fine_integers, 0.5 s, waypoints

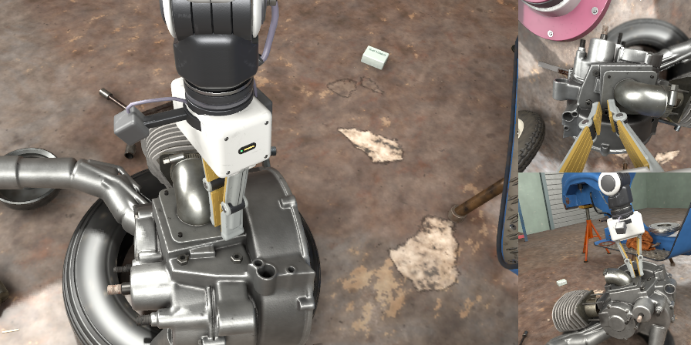R 357 -308 340, -14 -9 -99, 86 48 -17, 13. Camera 24 -275 871, 60 -11 -79, -4 -99 10
35741,-30758,33997,-15437,-26388,2304,1319

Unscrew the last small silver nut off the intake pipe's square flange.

35803,-30922,33943,-15631,-26253,2449,2837
